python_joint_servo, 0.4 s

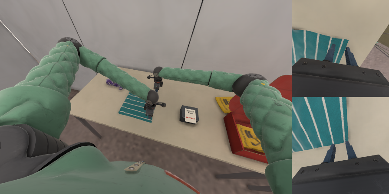R joints 80 14 -101 86 80 -76 -18, 771 117 62, 0 0 -100, 100 5 0, 32. L joints 91 39 -122 130 68 -66 9, 510 105 62, 0 -1 -100, -100 -5 0, 32. Torso joints 756. Base. Head 17 49. Camera 140 26 711, 62 19 -76, 30 -96 0
right.servo_j([1.390, 0.248, -1.757, 1.507, 1.396, -1.332, -0.321])
right.gripper.move(0.032)
left.servo_j([1.582, 0.676, -2.129, 2.275, 1.189, -1.150, 0.161])
left.gripper.move(0.032)
torso.move(0.756)
base.move(0.000, 0.000, 0.000)
head.move(0.299, 0.849)

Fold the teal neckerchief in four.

right.servo_j([1.371, 0.245, -1.762, 1.494, 1.382, -1.320, -0.326])
left.servo_j([1.558, 0.670, -2.135, 2.259, 1.165, -1.142, 0.164])
base.move(0.000, 0.000, 0.001)
head.move(0.297, 0.849)
